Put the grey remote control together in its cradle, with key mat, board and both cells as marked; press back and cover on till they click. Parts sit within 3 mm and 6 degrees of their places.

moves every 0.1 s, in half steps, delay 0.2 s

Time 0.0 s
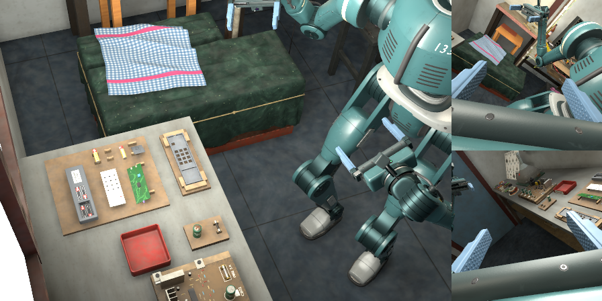C553 R536771551490523403404524515110e593813609 L594761458464519591582460541110e673794424

hold
R500506500 L500506500
R500518500e500518500 L500518500e500518500
R500536500e500536500 L500536500e500536500
R500548500e502548499 L500548500e500548500
R500552500e506548498 L500552500e503548501
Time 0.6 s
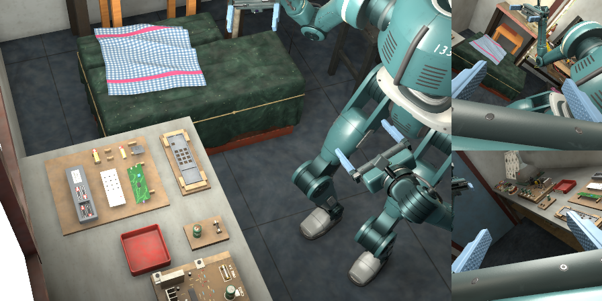C553 R536774551490523403404524515110e593814609 L594764458464519591582460541110e674796424

R500552500e506546498 L500550500e503546501
R500546500e502542499 L500544500e500542500
R500542500e500542500 L500542500e500542500
R500532500e493538503 L500534500e497538499
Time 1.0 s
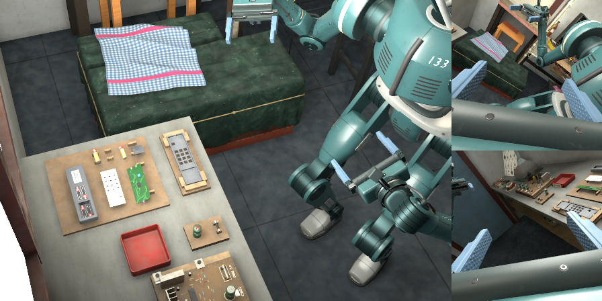C553 R536785551490523403404524515110e594824609 L594774458464519591582460541110e674806424

R500518500e489528505 L500518500e494526496
R500504500 L500504500
hold
hold
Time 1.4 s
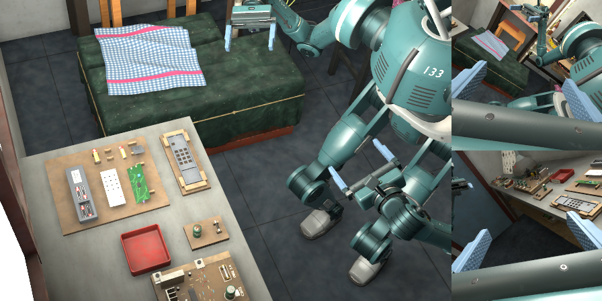C553 R536790551490523403404524515110e593832609 L594780458464519591582460541110e673813424

hold
hold
R499502498
R498502494498500496500
R497502488498498490500e493502492
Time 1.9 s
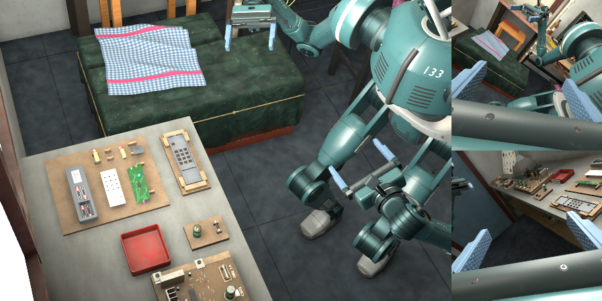C553 R536790551490523403404524515110e593832609 L594780458464519591582460541110e673813424

R495504483498496484500e487504488
R494508474498496479500e482506483
R493510468496496474500e478506479
R492510460496494469500e474506474
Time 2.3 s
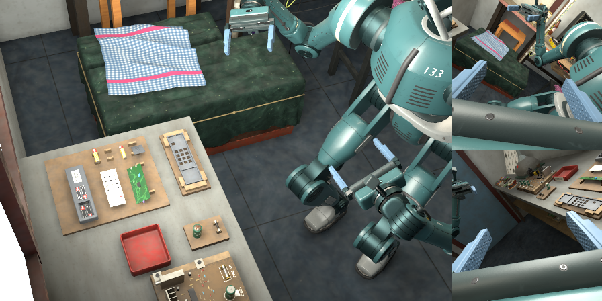C553 R535791548494522403406532513110e591832608 L594780458464519591582460541110e673813424

R491510452498492464500e469504472
R492510443501490461500e465502467
R495510435503488455500e461502462
R499512429506488452500e457502459
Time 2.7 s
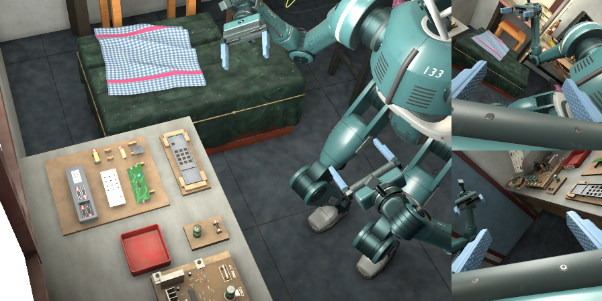C553 R533793539504521402416554508110e586834603 L594780458464519591582460541110e673813424

R503512423510488451500e457500457
R506512415515486448500e452494453
R511512411522486448500e449490450
R515512410527486450500e449486450
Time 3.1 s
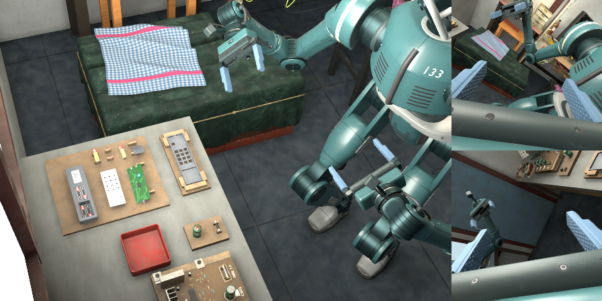C553 R533796523520522405439579505110e577834594 L594780458464519591582460541110e673813424

R520512407533488450500e448482448
R525514408539490452500e450476447
R529518408546494455500e449472445
R531522412552496459500e450466447
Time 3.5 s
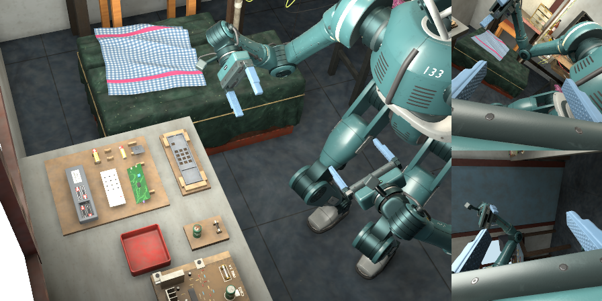C553 R537798504539530413471594520110e566831584 L594780458464519591582460541110e673813424

R531524418556500464500e451462449
R531528427561506469500e452458451
R528532437563512474500e455456454
R522536443563518480500e458450457
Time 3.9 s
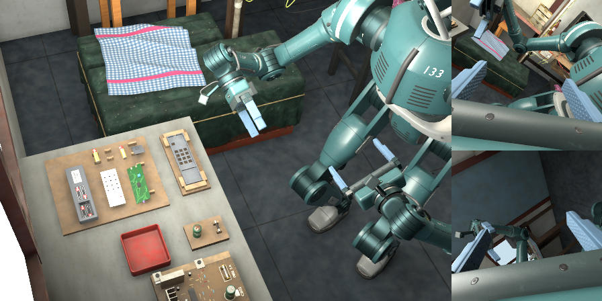C553 R543803486551548428497584554110e555824572 L594780458464519591582460541110e673813424

R515536453564524487500e462448459
R506538463564528493500e463444461
R497540471563534500500e466444464
R486540482561538505500e470442469
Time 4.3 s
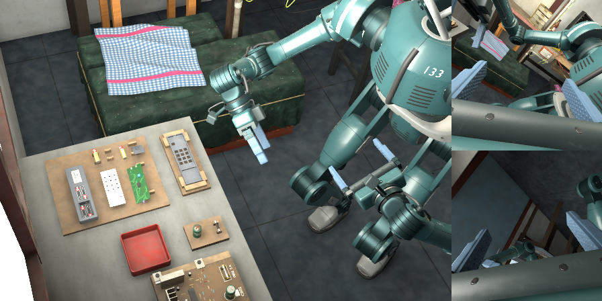C553 R547811475550570449517550585110e546814563 L594780458464519591582460541110e673813424

R477536490555542508500e474444474
R469532498548544513500e478446479
R462530503545544516500e479446481
R457524507540544518500e482448483
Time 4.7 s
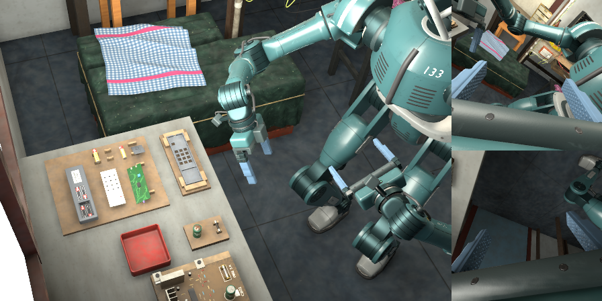C553 R544819472535589470542513590110e540802556 L594780458464519591582460541110e673813424

R453518511536544520500e486452486
R452512515531542522500e489456489
R453508517525540520500e490460491
R455504516521536519500e492464497
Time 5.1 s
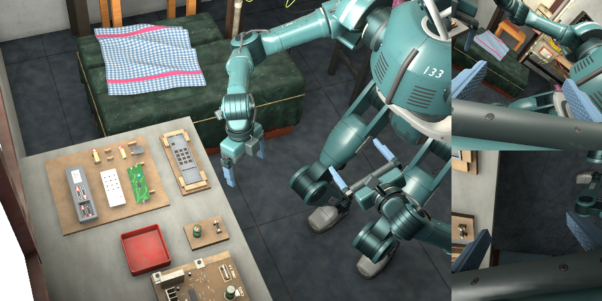C553 R534824474516598489568497573110e536791552 L594780458464519591582460541110e673813424

R459500515517530519500e494468496
R465498514513526516500e496474495
R470498512510522513500e497478497
R478500509506516510500e497484499
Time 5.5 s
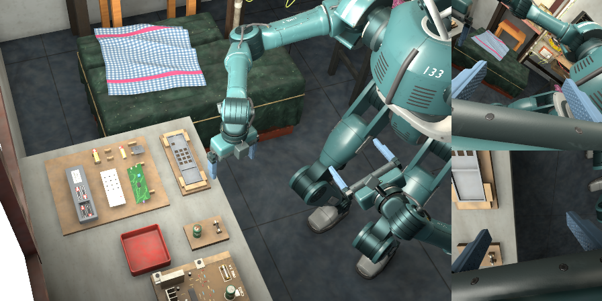C553 R525824478500600501584499554110e535783550 L594780458464519591582460541110e673813424

R485498506505510507500
R493500505
R498500501501502502500
R500500500
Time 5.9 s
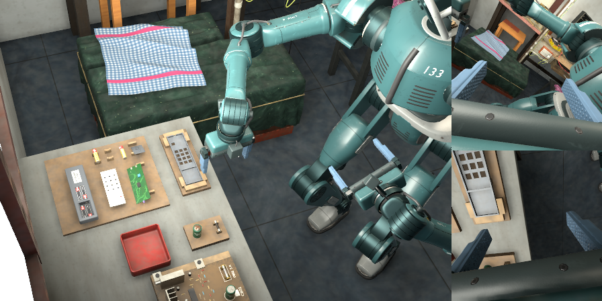C553 R521824480494600506590502544110e534780550 L594780458464519591582460541110e673813424

hold
hold
B503499499
B510497498
B522493495
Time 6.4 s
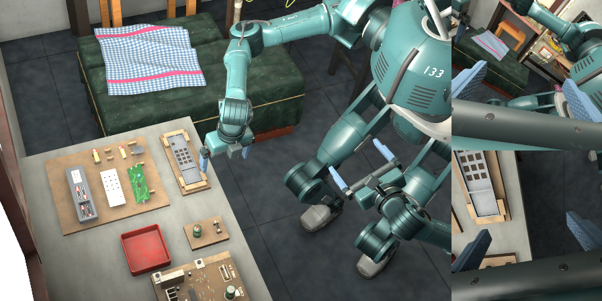C553 R520824480494600506590503544110e534780550 L594780458464519591582460541110e673813424

B534490492
B545486490
B553484488
B559481487
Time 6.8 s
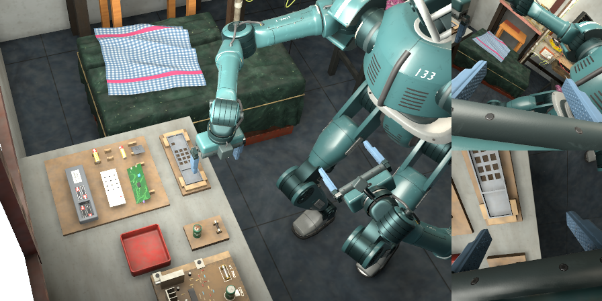C553 R512824478494600506590503543110e527780548 L586780455465519592582460540110e664813420

B562480486
B563480485
B563480485
B560482486
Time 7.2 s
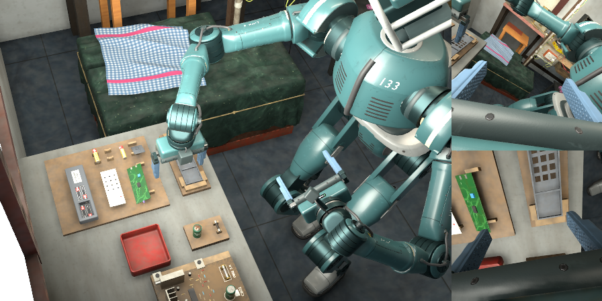C553 R487824473494600506592503539110e504780543 L560780448468519593584460537110e637813409

B555483488
B547486489
B538488491
B527492494
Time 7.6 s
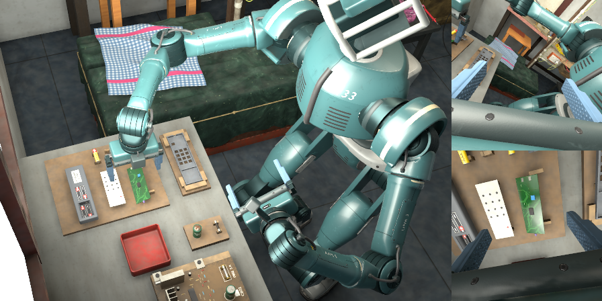C553 R461824469495600507593503536110e481780538 L532780441472519594585459533110e608813399

B515495497
hold
hold
hold
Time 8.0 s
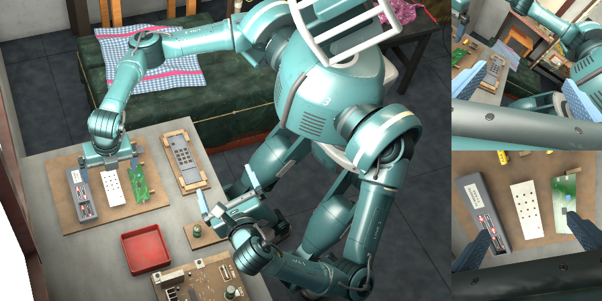C553 R448824467495600507594503534110e469780536 L518780437474519595586459532110e593813395

hold
hold
hold
R500498500501486502460
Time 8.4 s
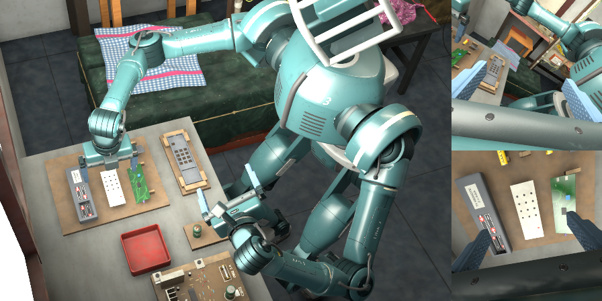C553 R448824468495600507594503534110e469780536 L519780438474519595586460532110e594813395

R498498501501470502460
R498496501502452504460
R498494501502436506460
R497494499503424507466
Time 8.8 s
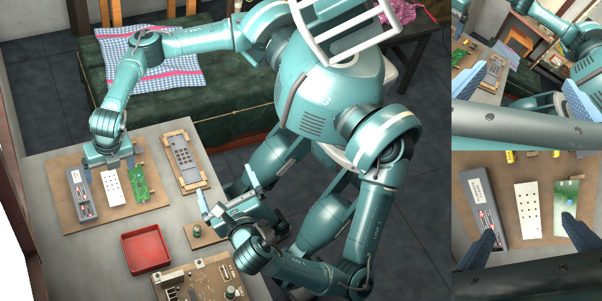C553 R448824468493600506588503547092e469779536 L519780438474519595586460532110e594813395

R496496500501420508500
R497498499501420508500
R497498499501418508500
R499500498500420506500
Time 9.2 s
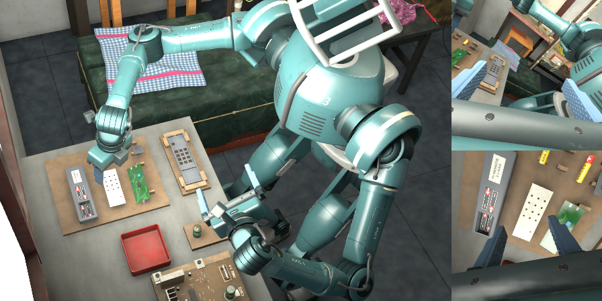C553 R447823467485599502550505586056e468778538 L519780438474519595586460532110e594813395

R499500498499418507500
R499502498499418507500
R498504496499418509500
R500506496497418508500
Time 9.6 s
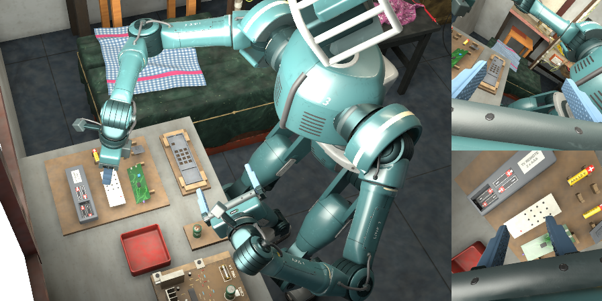C553 R447822467482598493493506600054e468777544 L519780438474519595586460532110e594813395

R501506497497418508500
R501508497497418508500
R503510497494418507500
R503510497494418507500
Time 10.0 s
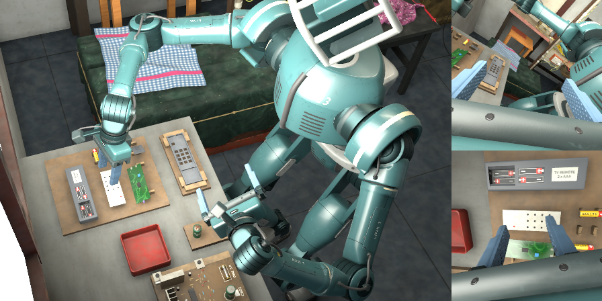C553 R447824466484597482439504579054e468777549 L519780438474519595586460532110e594813395

R504510498494418507500
R504514498494418507500
R504514498492420506500e501504508
R504514498492422506500e501504502
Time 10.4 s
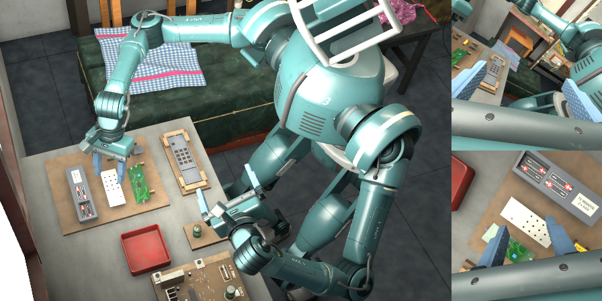C553 R448826466494596472405503530054e468779553 L519780438474519595586460532110e594813395

R504514500493428505500e501506497
R504512500495446504500
R503508501496462502500
R502504499498480501500
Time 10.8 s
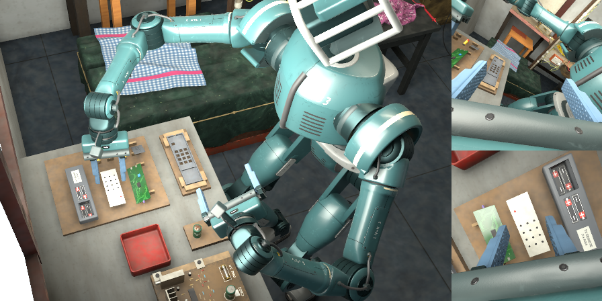C553 R449829466507595468403500477054e469780554 L519780438474519595586460532110e594813395

hold
hold
hold
R498498501500514500496
R498496501502530499500
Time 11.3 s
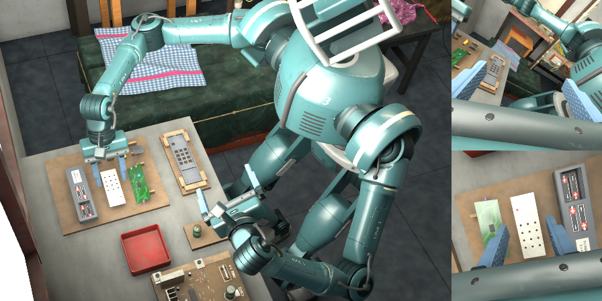C553 R449830466511594468406499465054e469781553 L519780438474519595586460532110e594813395

R496494502506550498500
R496490500507564497500
R496490500507576495500
R496492502508580494500
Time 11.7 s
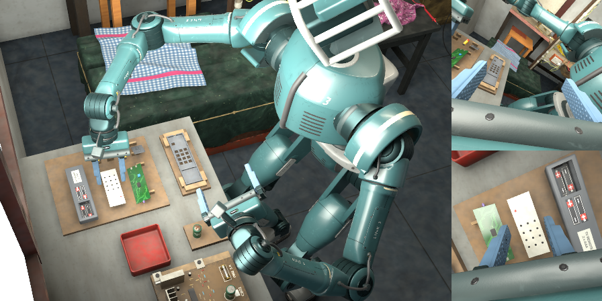C553 R448830466505595468401500485050e469780555 L519780438474519595586460532110e594813395

R494494502508582494500
R496494502507582495500
R497496503506584493500
R499496503506582493500
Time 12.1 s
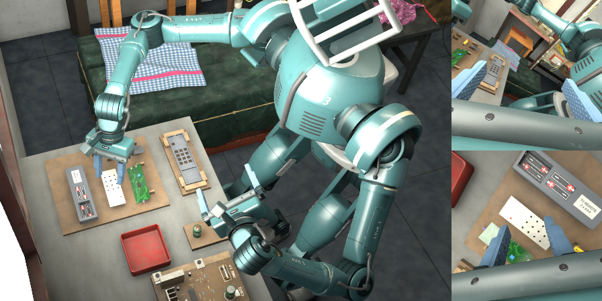C553 R447827466491596474408502540050e468779553 L519780438474519595586460532110e594813395

R497498503506582493500
R499500503504582494500
R499502503504584494500
R501502502501582493500
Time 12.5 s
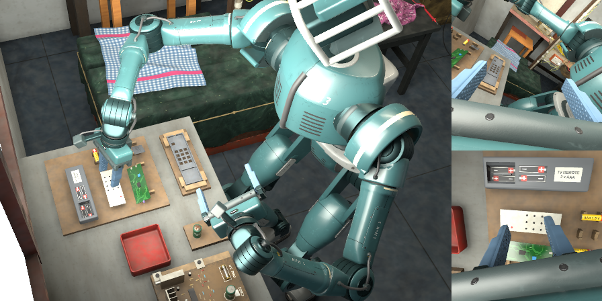C553 R447827467483597485447503585050e468778548 L519780438474519595586460532110e594813395

R502504504501582493500
R502506506501582493500
R503506503501582493500
R503508501501582493500
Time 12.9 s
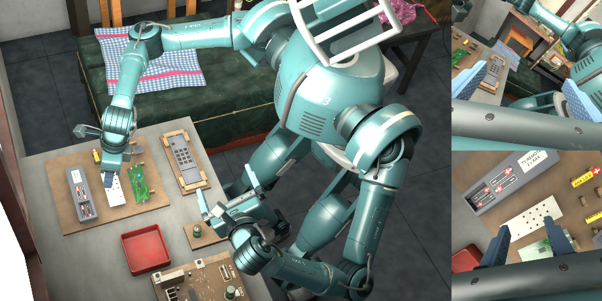C553 R447827467482598497504504600050e468779542 L519780438474519595586460532110e594813395

R503510501500582494500
R503510501500582494500
R504510500498578494500
R504510498498572494500
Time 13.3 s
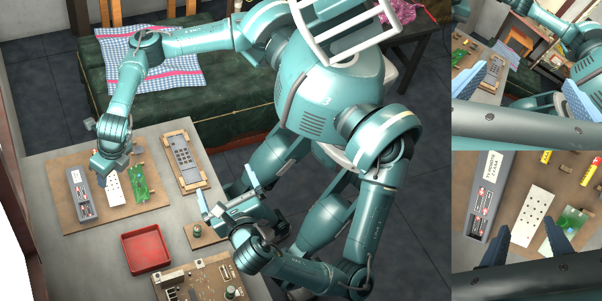C553 R447829468487599507560502580050e469781537 L519780438474519595586460532110e594813395

R502510499498554496500
R500506500499536498500
R500504500500518500500
hold
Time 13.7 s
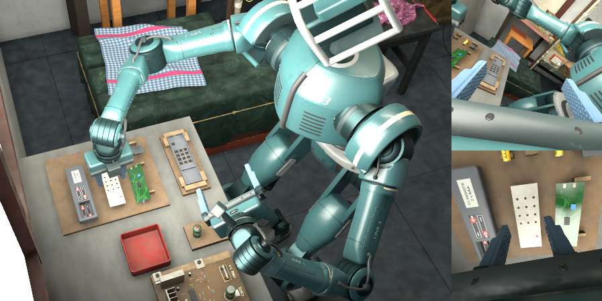C553 R448831468495599509591501542050e470783535 L519780438474519595586460532110e594813395

R500500500500500500500
hold
R500500500500500500504
R500508500
R502518499
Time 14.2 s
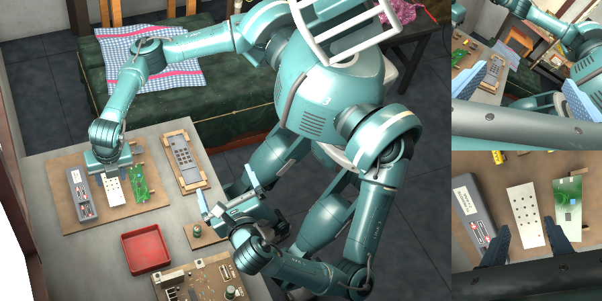C553 R448831468496599510594501534050e470784534 L519780438474519595586460532110e594813395

R502528499
R500532500
R500530500
R500524500
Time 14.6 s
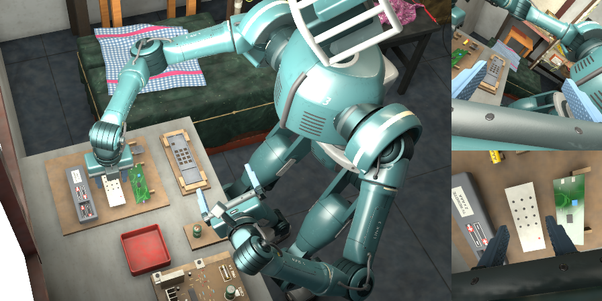C553 R448834468495599510594501534054e470785534 L519780438474519595586460532110e594813395

hold
hold
R500500500
hold
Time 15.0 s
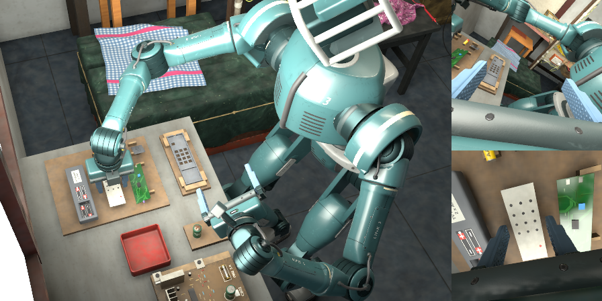C553 R448839468495599510594501534054e471787534 L519780438474519595586460532110e594813395

R500500500500500500497
hold
hold
R500500500500500500497
hold
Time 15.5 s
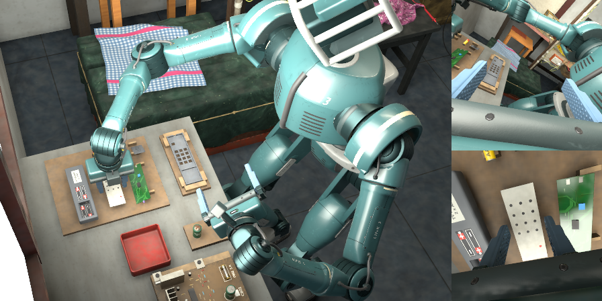C553 R448839468495599510594501534051e471787535 L519780438474519595586460532110e594813395

R500500500500500500497
hold
R500500500500500500497
hold
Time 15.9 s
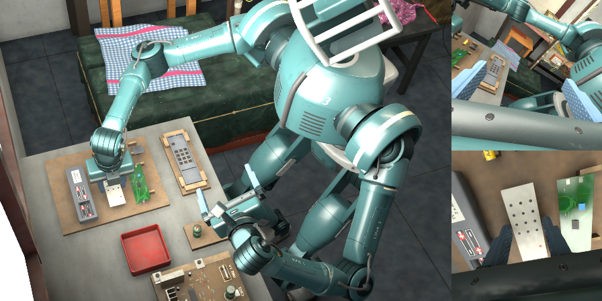C553 R448839468495599510594501534045e471787535 L519780438474519595586460532110e594813395

R500500500500500500497
hold
R500500500500500500497
R500498500
R500488500
R501474502500496500500
R507456506500482500500
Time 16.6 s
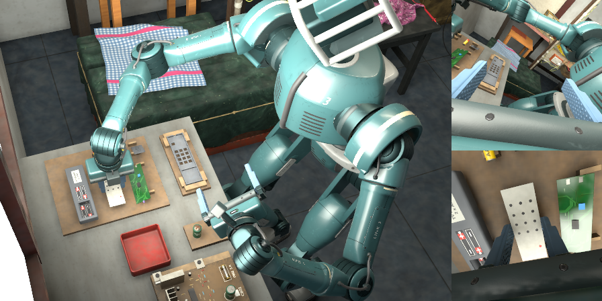C553 R448839468495599510594501534041e471787535 L519780438474519595586460532110e594813395

R515448511501466502500e490470517
R527460519502444504500
R534484525502426506500
R539498527505418507500
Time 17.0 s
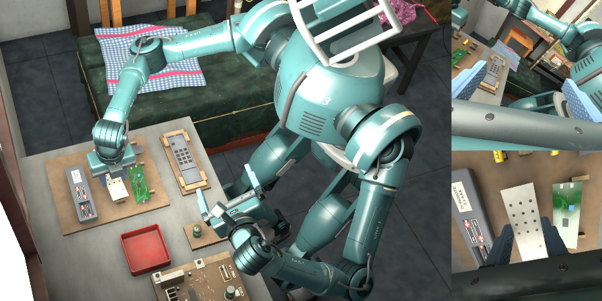C553 R450831469494599509589501546040e470783537 L519780438474519595586460532110e594813395

R539500527505416507500
R541500526504416505500
R541500526504416505500
R541500526506416504500
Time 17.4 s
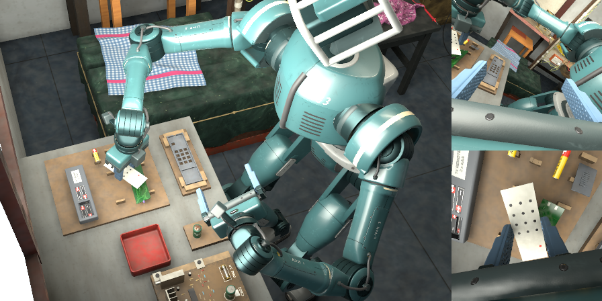C553 R458829474485599506551502586040e469781545 L519780438474519595586460532110e594813395

R540500525505416502500
R542502524504416500500
R546506527506416500500
R545506525506418500500
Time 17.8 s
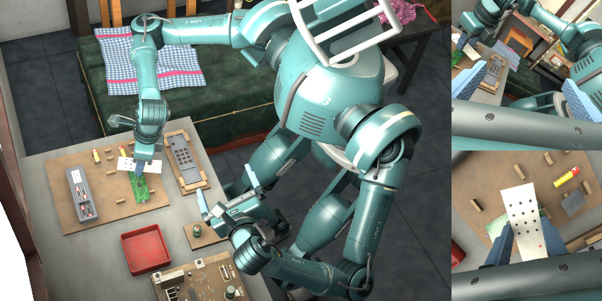C553 R466829479481598499492499600040e469780553 L519780438474519595586460532110e594813395

R545506525507416497500e503488533
R546506527507414497500
R546508527508416494500
R546510529510418494500
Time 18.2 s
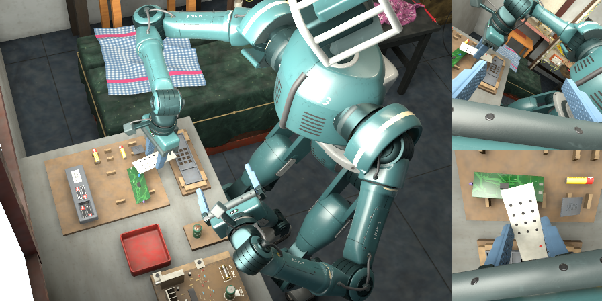C553 R476830484484599493436495577040e469779561 L519780438474519595586460532110e594813395

R544510529510418494500
R544510529510416494500
R544512529510416494500
R544522527508422494500
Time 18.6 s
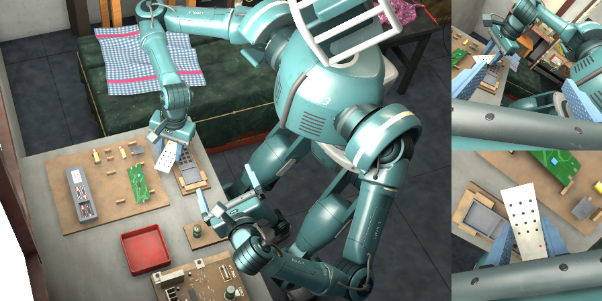C553 R486832490493600493404495526040e470778566 L519780438474519595586460532110e594813395

R535532522507434497500e501504502
R521534515506458498500
R511528506504482498500
R506520504
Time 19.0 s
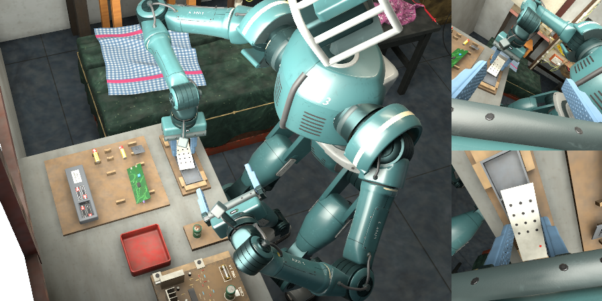C553 R495836496499600498404499471040e471779568 L519780438474519595586460532110e594813395

hold
hold
R505502502
R503492501
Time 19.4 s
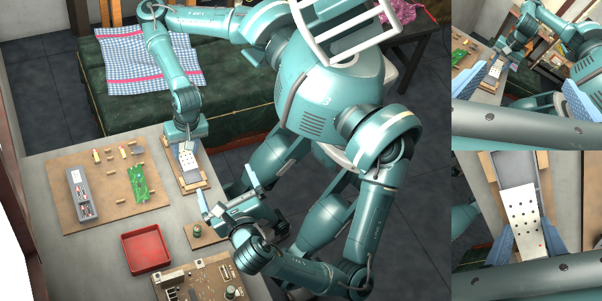C553 R495839496498600498407498464040e471780567 L519780438474519595586460532110e593813395

R498488505505500496500
R492486507506500500500
R488490507509500501500
R488496507510500503500
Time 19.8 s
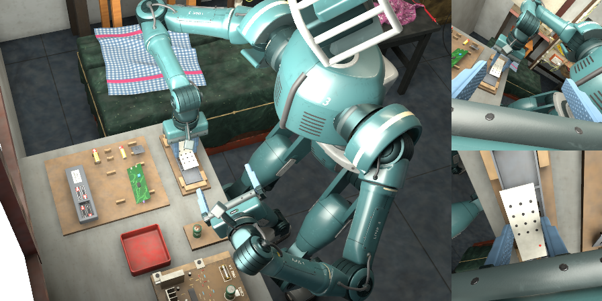C553 R495837497500600501407500463040e471779567 L519780438474519595586460532110e593813395

R492500506
hold
hold
hold
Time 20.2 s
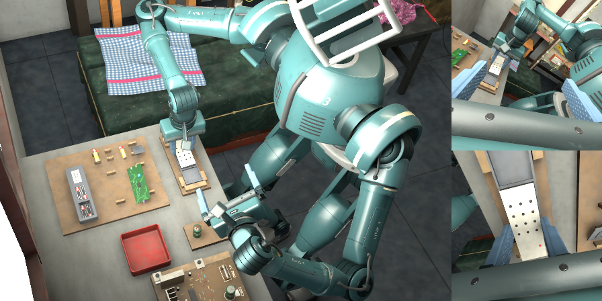C553 R493836498499600505407501463040e470778566 L519780438474519595586460532110e593813395

R500506500501500502500
R501512502
R501512502
R500506500498500501508
hold
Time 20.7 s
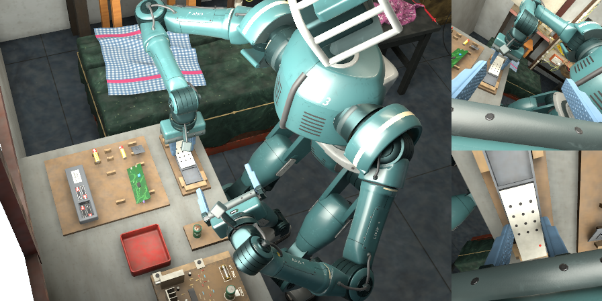C553 R493838498498600506407500463040e470779566 L519780438474519595586460532110e593813395

hold
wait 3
R500490500
R498478501500502500500
R493462494498516501500
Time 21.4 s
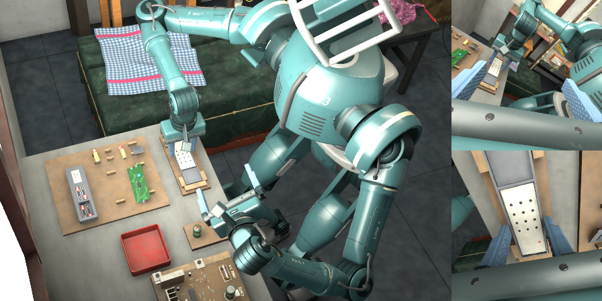C553 R493838498498600505407500463048e471779566 L519780438474519595586460532110e593813395

R488456487494536502467
R478464479490558506500
R472482473488574507500
R468492470485582506500
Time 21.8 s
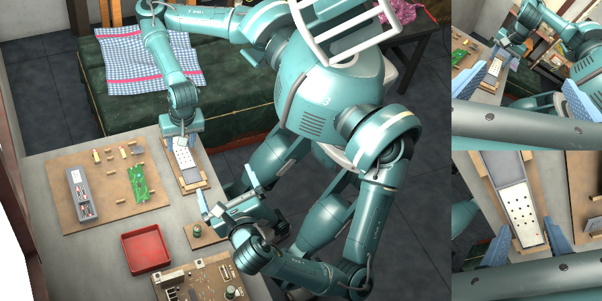C553 R492831497497600503403498475047e470777566 L519780438474519595586460532110e593813395

R468494470485582506500
R469494472488582507500e496496484
R469494472490584506500
R470494474492582506500
